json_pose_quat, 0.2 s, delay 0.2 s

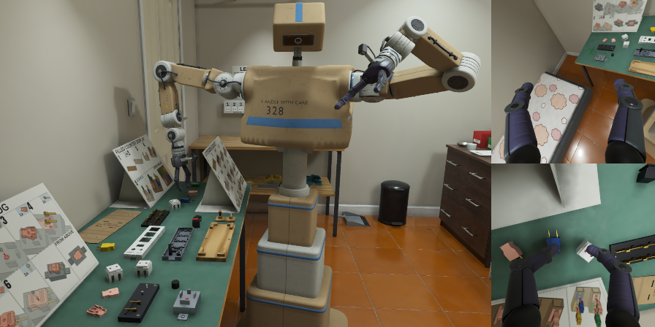R 34 -493 89, 5 15 -99, 100 -3 4, 44, tips 0 -31 146, 0 30 147. L 439 238 523, 71 -42 -57, -67 -66 -35, 126, tips 0 75 146, 0 -74 147. Base. Camera 1472 264 587, -92 -30 -24, -31 95 0
{"right": {"position": [0.034, -0.493, 0.089], "rotation": [0.038, -0.715, -0.695, -0.070], "gripper": 0.044, "thumb": [0.000, -0.031, 0.146], "index": [0.000, 0.030, 0.147]}, "left": {"position": [0.439, 0.238, 0.523], "rotation": [0.024, 0.782, -0.414, 0.465], "gripper": 0.126, "thumb": [0.000, 0.075, 0.146], "index": [0.000, -0.074, 0.147]}, "base": [0.000, 0.000, 0.000]}

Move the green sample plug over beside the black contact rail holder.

{"right": {"position": [-0.057, -0.534, 0.075], "rotation": [0.014, -0.705, -0.708, -0.037], "index": [0.000, 0.030, 0.146]}, "left": {"position": [0.439, 0.237, 0.523], "rotation": [0.024, 0.782, -0.413, 0.466]}}
